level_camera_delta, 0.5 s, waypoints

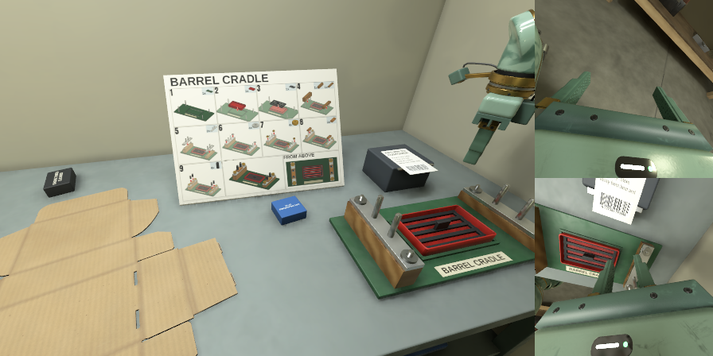R 417 235 431, 1 100 1, 72 -1 69, 34. L -285 851 -420, 29 51 -81, -82 -31 -48, 110. Base. Head -14 34. Camera 1234, 0 56 83, 100 0 0

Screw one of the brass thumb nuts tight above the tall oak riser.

R350500460500499500500 L500500500 B500500500
